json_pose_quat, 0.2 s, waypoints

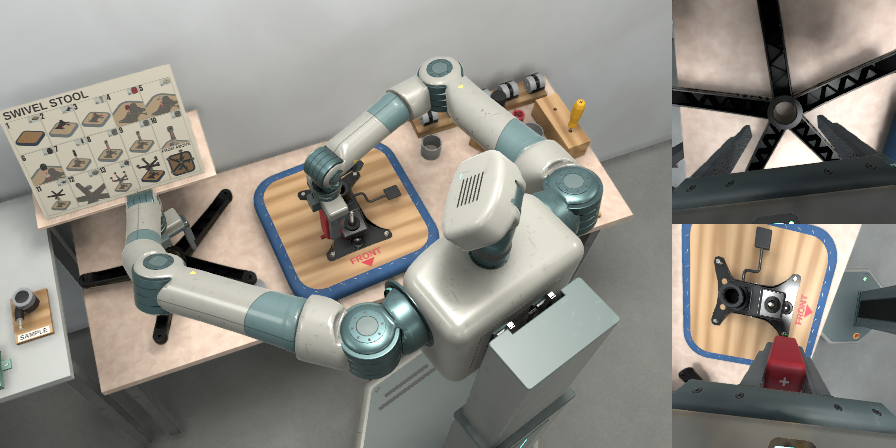R 478 63 218, 0 -1 -100, -99 15 0, 42. L 713 419 90, 0 0 -100, 1 -100 0, 122. Base. Camera -286 512 1784, 42 -26 -87, -58 -82 -4
{"right": {"position": [0.478, 0.063, 0.218], "rotation": [0.003, 0.650, -0.760, 0.001], "gripper": 0.042}, "left": {"position": [0.713, 0.419, 0.090], "rotation": [0.000, 1.000, 0.004, -0.001], "gripper": 0.122}, "base": [0.000, 0.000, 0.000]}

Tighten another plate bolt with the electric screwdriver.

{"right": {"position": [0.478, 0.064, 0.212], "rotation": [0.001, 0.650, -0.760, 0.000], "gripper": 0.032}, "base": [0.000, 0.000, 0.001]}
